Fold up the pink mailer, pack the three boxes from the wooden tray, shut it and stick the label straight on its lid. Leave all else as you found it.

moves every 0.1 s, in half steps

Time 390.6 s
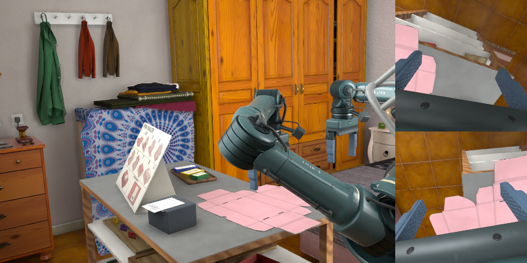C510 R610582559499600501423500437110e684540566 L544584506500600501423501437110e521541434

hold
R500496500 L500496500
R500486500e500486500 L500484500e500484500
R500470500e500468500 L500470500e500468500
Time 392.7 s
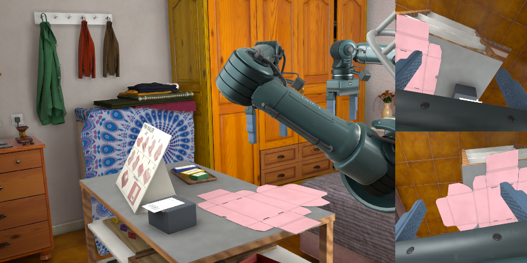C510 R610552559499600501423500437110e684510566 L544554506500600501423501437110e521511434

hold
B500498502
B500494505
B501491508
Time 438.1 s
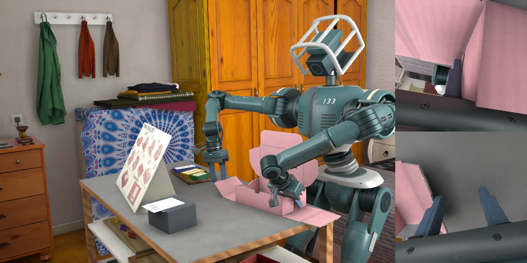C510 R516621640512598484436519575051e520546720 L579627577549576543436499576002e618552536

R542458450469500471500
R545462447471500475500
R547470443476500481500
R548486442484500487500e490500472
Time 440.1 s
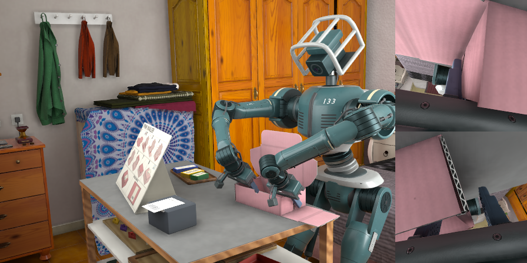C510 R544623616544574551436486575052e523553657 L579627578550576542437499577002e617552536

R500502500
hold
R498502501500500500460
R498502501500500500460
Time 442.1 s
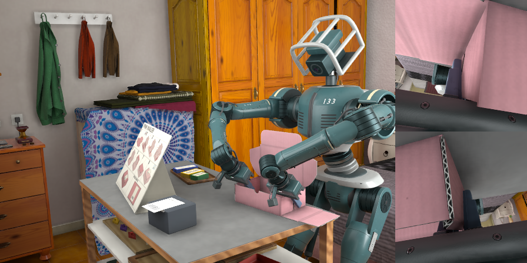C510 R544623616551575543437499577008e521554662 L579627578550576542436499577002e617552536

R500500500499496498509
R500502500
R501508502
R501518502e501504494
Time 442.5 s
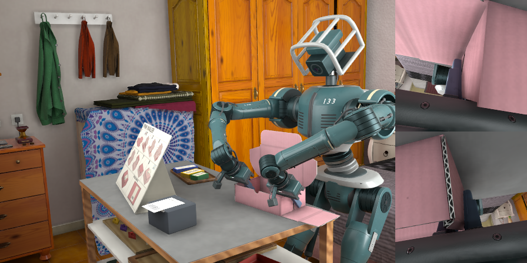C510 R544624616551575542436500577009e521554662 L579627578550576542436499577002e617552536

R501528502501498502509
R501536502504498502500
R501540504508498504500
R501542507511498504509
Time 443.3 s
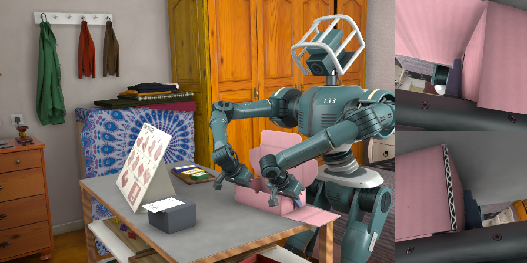C510 R544626615547578540435500576010e521554661 L579627578550576543436499577002e617552536

hold
R501522502503500495490 L499506498502500499540
R499516498502500499500 L497502497502500499540
R499514498500500500500 L495490494497500503540
L490470490490500510539
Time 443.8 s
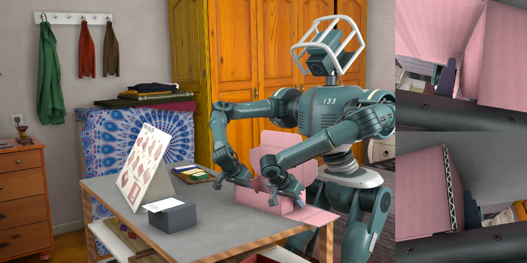C510 R543626615547578540435500576009e521554662 L579627577549577542436499577022e617551536

L480436483482500522500
L480416470474500532500e542412491
L510434443470498535500
L546464418470498535500
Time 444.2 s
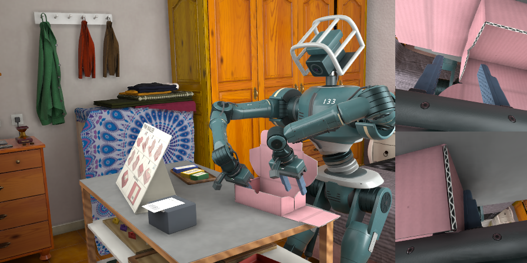C510 R543626615547578540435500576009e521554661 L577612570530592526435499576052e628535533

L569490407471500534500
L574508408473502530500e641504467
R498514501497500497500 L574530413479502525500e635542472
R498514501493500495500 L569550417484500518500e620562482
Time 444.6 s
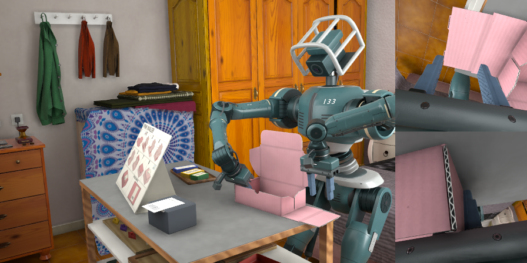C510 R543626615548578540435501576009e521554662 L593613550507600507436499577052e659535525

R500514503493502495500 L558566429487500513500e599570491
R500514503495502497500 L544570446491500508500e566562498
R500514500497500497500 L520560473495500504500
L497542500
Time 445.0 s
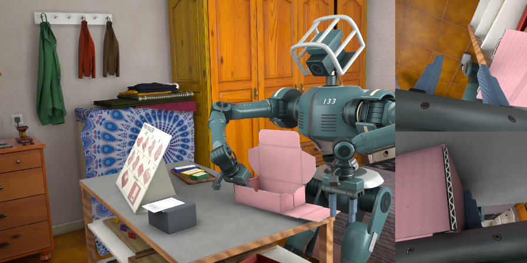C510 R543626615550578537435505576009e520555663 L603626538499600500436499577052e674548524

L486514514503500503500
L484490518508500506500
R501514502501502502500 L481472524516500513500
R504514499503502503500 L473464530524500519500
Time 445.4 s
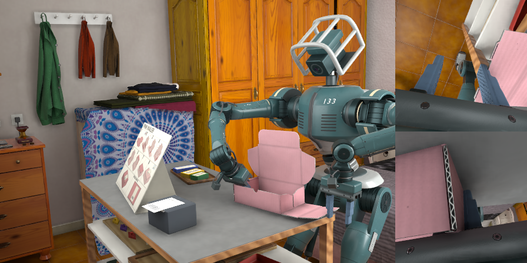C510 R542626615549578538435503576009e520554663 L601626541495600506436492576051e674548524

R507514496503502503500 L465458539529500525500
R507514496501502502500 L462456545533500527500
L458458550533500527500
R502514499500500500500 L454464551528500524500
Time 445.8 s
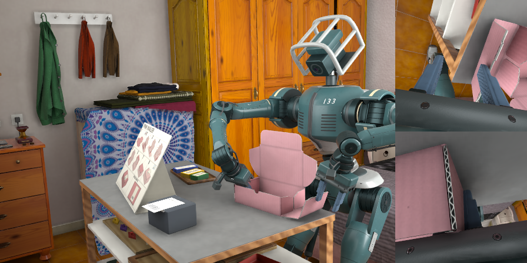C510 R543626615547578540435500576009e521554662 L593616550476593528440463571052e680550525

L452474555521500516500
L451486556515500511500e465490492
L452502555
L451514554
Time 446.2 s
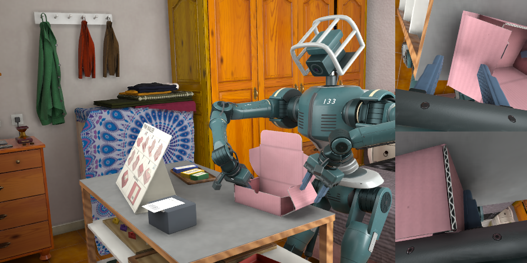C510 R543626615547578540435500576009e521554662 L583613562467587537444450566052e672548524

L451514554497500497500
L454510551491500492500
L465512542482502478500
L479514531477502462500e379458523
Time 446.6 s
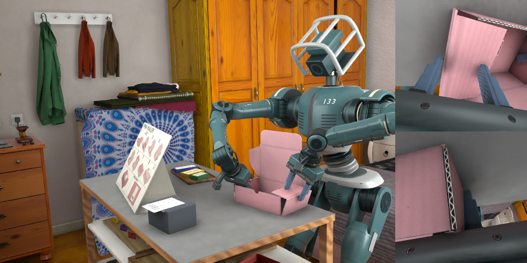C510 R543626615547578540435500576009e521554662 L573616574475591532441460570052e652544524

L496520514482504450500e385466530
L511524504491504442500
L518524500504504439500
L522526505513504437500
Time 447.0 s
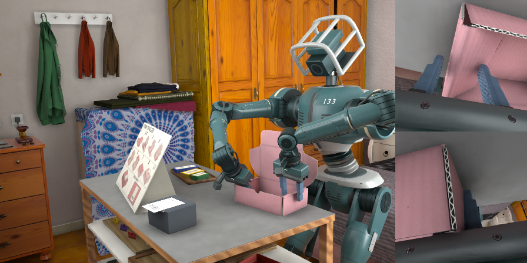C510 R543626615547578541434500575009e521554661 L574619576514596525433491573052e630541530

L522524505516504438500
L523520502517504442500
L517516502513502456500
L511512501509502470500
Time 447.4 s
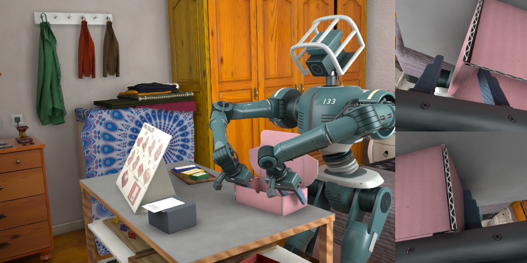C510 R543626615547578541434500575009e521554661 L578623577551579534435510575052e616550537

L506506498504502483500
L503504497
hold
hold
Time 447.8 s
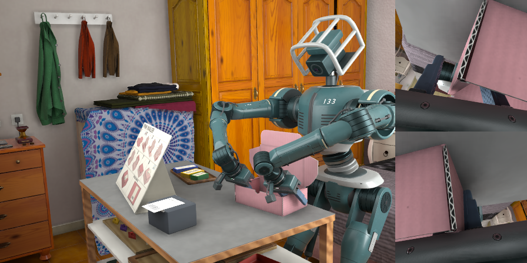C510 R543626615547578541434500575009e521554661 L579624577557574535436513576052e614552538

hold
L503504500500498500460
L501504502500496500460
L503502500500498500460
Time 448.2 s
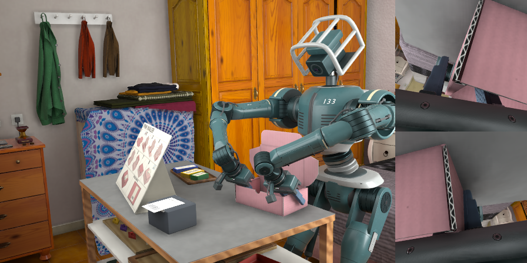C510 R544626614547578540434501575009e521554661 L578624578556574537434513574033e614552538

L503500497500500500463
L503502497505500503500
L500502500512500508500
L500502503513502510500
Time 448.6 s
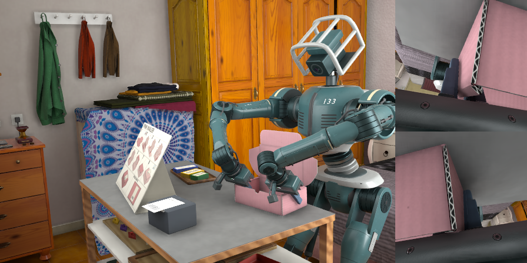C510 R543626615547578540434501575009e521554662 L579624577551575542433503574009e617553536

L503506500509502508500
hold
L500502500501502502500
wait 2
R498514501500504500509 L500502500501502502509
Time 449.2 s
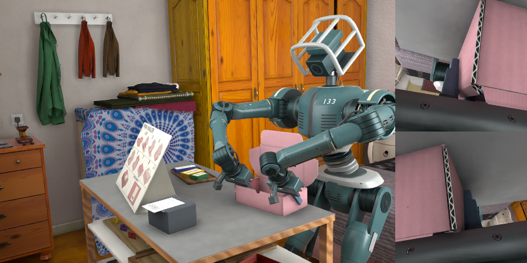C510 R543626615547578541434500575009e521554661 L579624577550575544434500575008e619554535

R500514503502504499500
R505512506509504498500 L500510500
R510508512515502496500 L500520500500500500500
R510508512516500497500 L500528500497500497500
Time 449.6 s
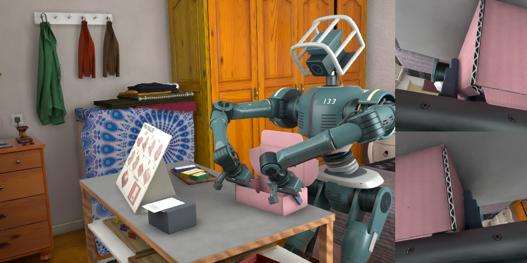C510 R544626615546578541435498576010e521554661 L579624577550575544435500576009e619554535

R507508512520500499500 L502538499496498495509
R505508509517498499509 L502542496492498494500
R505508509516496497500 L505538496491498489509
L505538496
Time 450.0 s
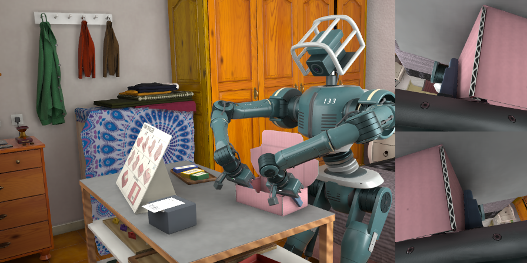C510 R544626616546578542437495577011e521554661 L579626577551575541434504575011e617554536

L503536497496500493509
R505508506515494496509
hold
hold
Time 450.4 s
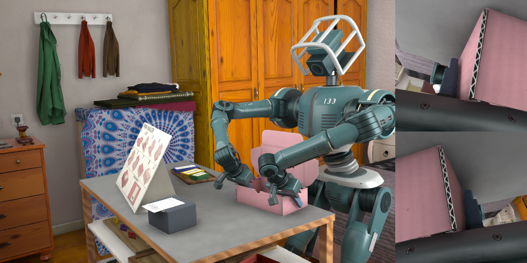C510 R544626616545578543437494578011e522554660 L579627577551576540434506575011e617554536

hold
R504514507515494496513 L504528499500502490513
R504520507 L504524499498502488500
hold
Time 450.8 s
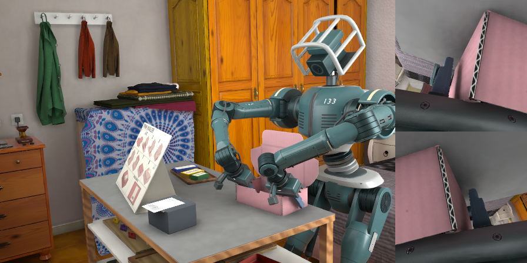C510 R544626616544577545437491577024e522554660 L579627576551577537434508574024e616554536

R504520505 L505518503
R505508503506496492500 L504506505506502492500
R506494501502496490500 L502494506509502498500
R503488497493496498500 L498488501504502507500
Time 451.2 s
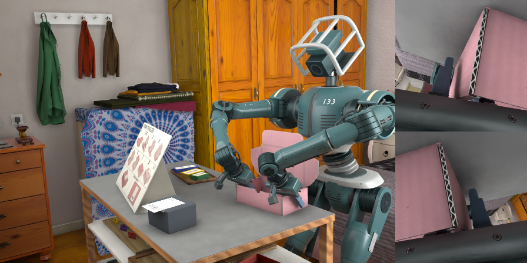C510 R544625616545577545435494576024e522553660 L579626577550577539434506575024e617553536

R498484494482496510500 L495484497495502519500
R494484492476496515500e491458530 L492484496489502527500
R494486492476498515500 L491486495489502527500
R496494495485500510500 L495494497493502516500
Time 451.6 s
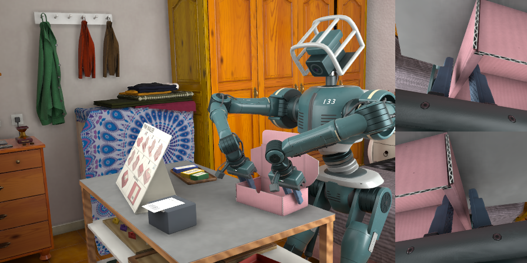C510 R543622615535588531434500575024e520546666 L577623576535588532434499576024e623547533

L499500498497500505500
L499502498
hold
R500500500
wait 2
R500502503 L503502500
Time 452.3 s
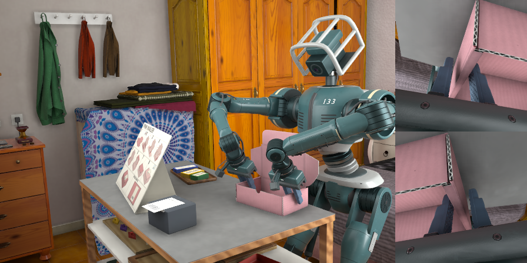C510 R543622614535589530434500576024e520545667 L577623576534589531434499575024e624547532

hold
hold
hold
R495484494497500503540 L493486495497500503500e500482503
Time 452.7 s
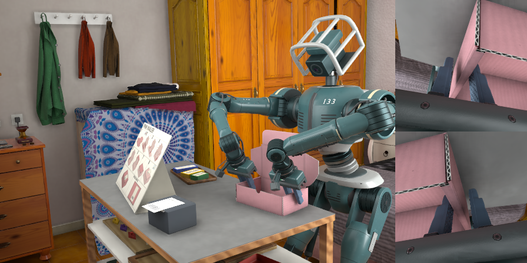C510 R543622615535589530434500576025e519545668 L577623576534589531434499575024e624547532

R488462489494502508540 L487468490495500507500
R479434484490502513540 L479442484492502509500
R467418486489502515533 L478422474487498513500
R444436523490500510500 L497420459479476512500
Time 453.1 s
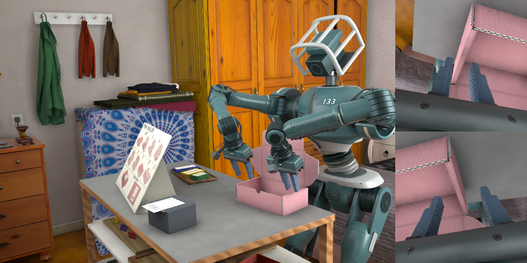C510 R537607612527594523435500576060e520537671 L573608571526594524432500574024e626538533

R422468569 L524428444474450509500
R413490595498498501500 L546438436471428506500
R413498605498498501500 L560446438474416503500
R421504612497498505500e501500608 L567450455490410503500e619474487
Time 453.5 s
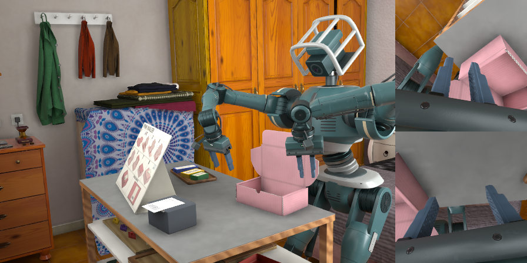C510 R518604634525595521435501576071e517536691 L584595557511598516403506525024e647528529

R432506619493498511500 L566452476506408508500
R439508623490498513500 L562454500527412514500
R443508622490498513500 L558458520539420519500
R443508622490500513500 L552462525542428520500
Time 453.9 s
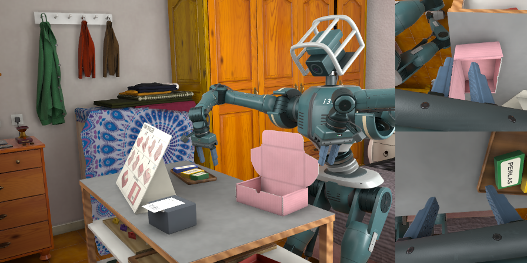C510 R504606661516598514434500575071e521539719 L597585558482592536408497462024e678534528

R443510625489500515500 L543468524538438518500
R444512624489500515500 L531476519527456514500
R446516617490498513500 L519486510516474507500
R450536593494498508500 L507494505508488501500
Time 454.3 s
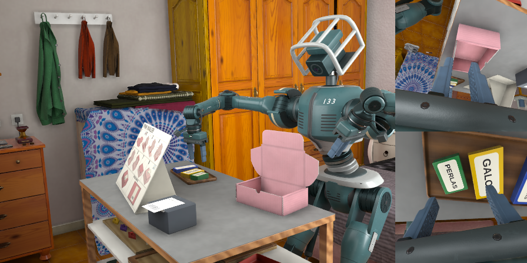C510 R493609687506600505433500575071e533549742 L604580561462582543423499436024e698549533

R458556566497500505500 L501500502503498500500
R472556541
R484540521
R492520509
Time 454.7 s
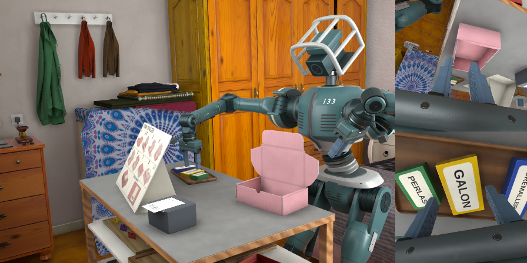C510 R487620695505600504433500575071e536552746 L604580561462582544423499436024e699549533

hold
hold
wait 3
R500500497 L500498500
hold
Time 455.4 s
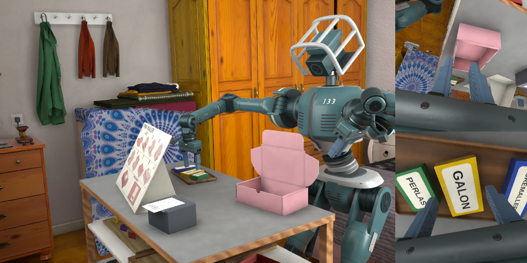C510 R487620695504600504433500575071e536552746 L604580561462582544423499436024e699549533

hold
hold
R500500500500500500494
hold
hold
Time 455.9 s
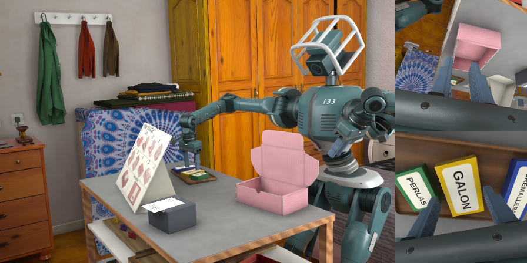C510 R487620695504600504433500575065e536552746 L604580561462582544423499436024e698549533

hold
R500506500
R498518501
R497528500
R497530500
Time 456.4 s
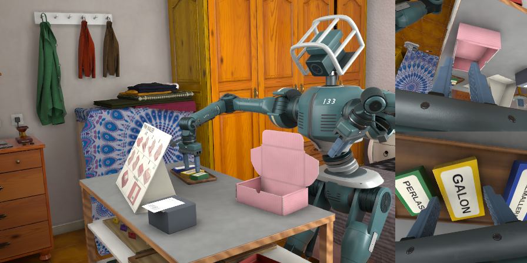C510 R487623695504600504433500575064e535552745 L604580561462582544423499436024e698549533

R498524501
R501526507
hold
R501524507
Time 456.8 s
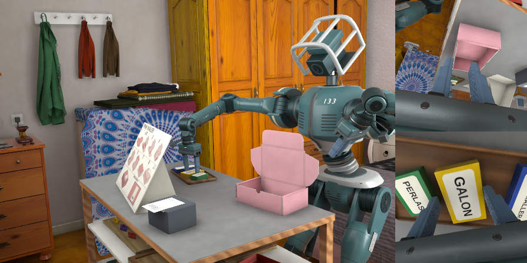C510 R486623694505600502433502574065e535553745 L604580561462582544423499436024e699549533

hold
R501524507507500502497
hold
hold
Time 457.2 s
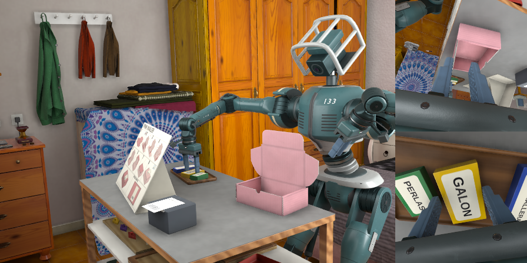C510 R487623694505600501433502574062e535553745 L604580561462581544423499436024e699549533

R499524508508500501497
hold
R499524508507502502497
hold
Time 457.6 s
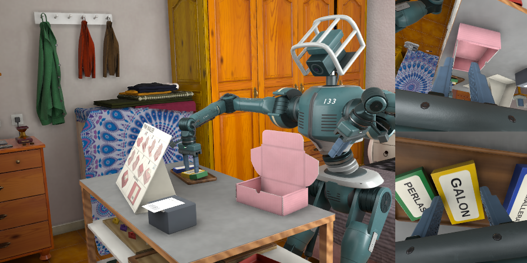C510 R486623694504600502433502575055e535553745 L604580561462582544423499436024e698549533

R502524506506500501497
hold
R504520505506500501497
hold
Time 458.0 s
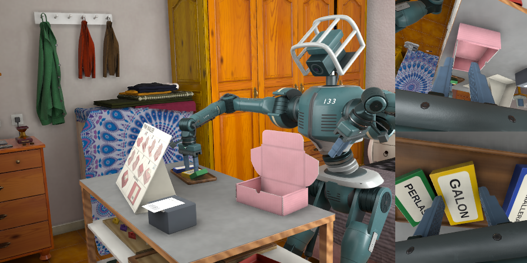C510 R486624694504600502433501574052e535553745 L604580561462582544423499436024e698549533

hold
R502520506504500499496
L497500500
hold
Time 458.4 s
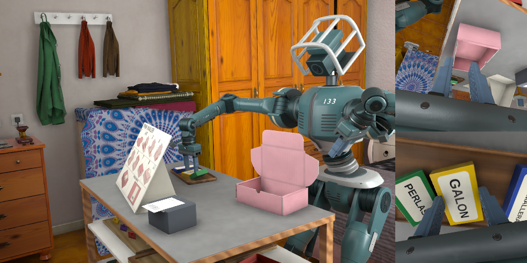C510 R486624694504600502433501574051e535553745 L604580561462582544423499436024e698549533

hold
R502520506506500501508
hold
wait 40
R502504506
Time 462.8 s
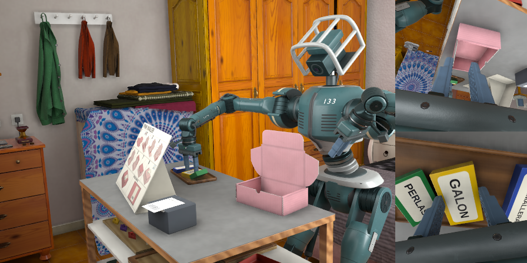C510 R486624694504600502433501574051e535553745 L604580561462582544423499436024e698549533

R504484502
R512448490504500499508
R523416468
R537426438500500500497
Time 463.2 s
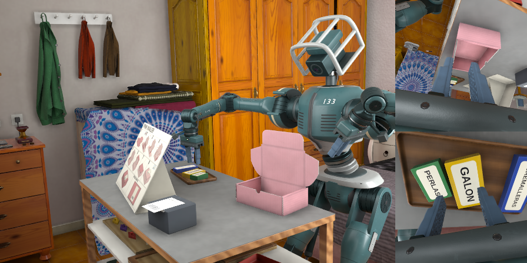C510 R490611690504600504433499575045e536552746 L604579561462582544423499436024e698549533

R547454412
R550478397500502497497
R552488390
R553494389500502500497
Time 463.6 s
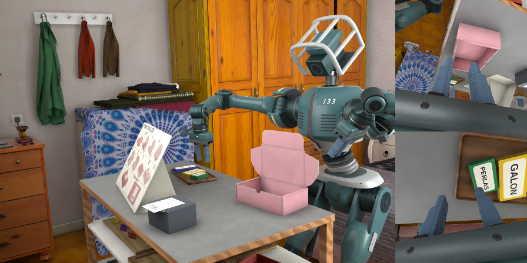C510 R501606667504600505434499575039e528547736 L604580561462582544423499436024e698549533

R550494388e459470422
R552494390499500498497e463470414
R552492390e468472407
R554494390500502500497e473478401
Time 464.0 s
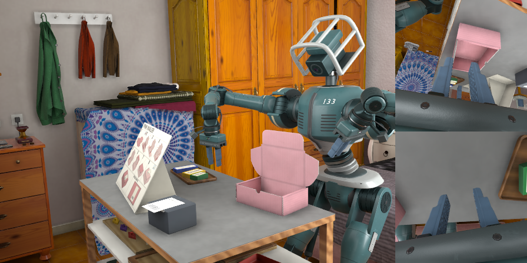C510 R513605642504600505434499575033e520540716 L604580561462582544423499436024e698549533

R559496392e480480400
R566500398497500500497e488484401
R573502403497500500500e495486403
R577502405499500498497
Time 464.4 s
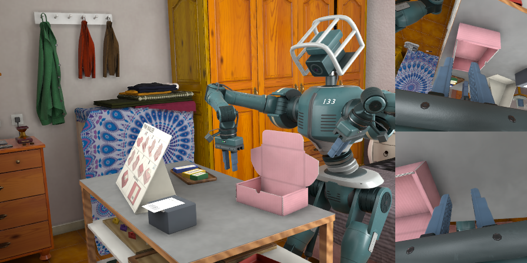C510 R528604620504600504435500576027e517536694 L604580561462582544423499436024e698549533

R577502405500502500500
R578502407500502500497
R577502408
R578502409497500500497
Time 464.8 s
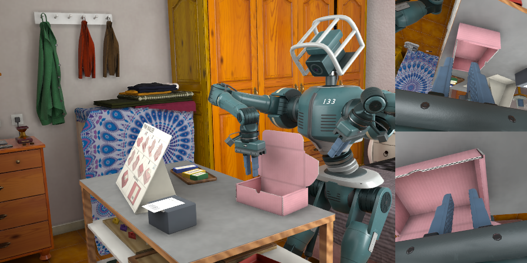C510 R546605599504600505435499576021e521536670 L604580561462582544423499436024e698549533

R579506414
R581508428499500498497e542500416
R578512446
R560510466498500501497
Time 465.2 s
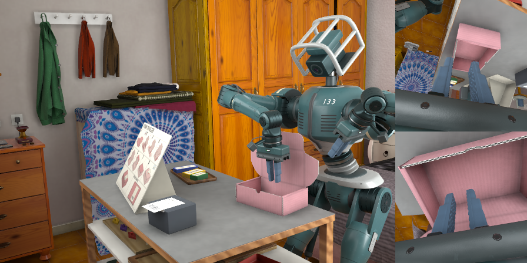C510 R563607585505600504435500576015e530536651 L604580561462582544423499436024e698549533

R540508480
R519504492500500500497
hold
R498500501500500500497
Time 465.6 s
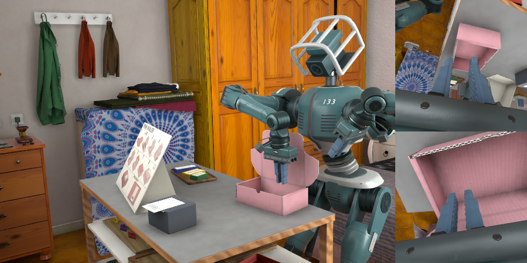C510 R567608583504600504436500576008e532537647 L604580561462582544423499436024e698549533

hold
R500500500500500500497
hold
hold
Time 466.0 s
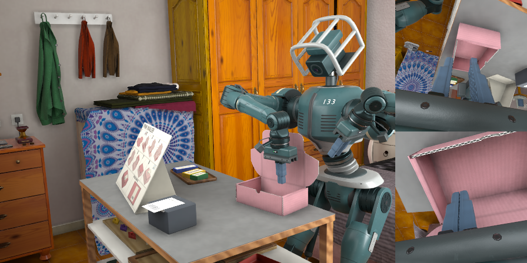C510 R567608583504600504436500576000e532537647 L604580561462582544423499436024e698549533

R485502504
R466502510
R446504516
R430504519
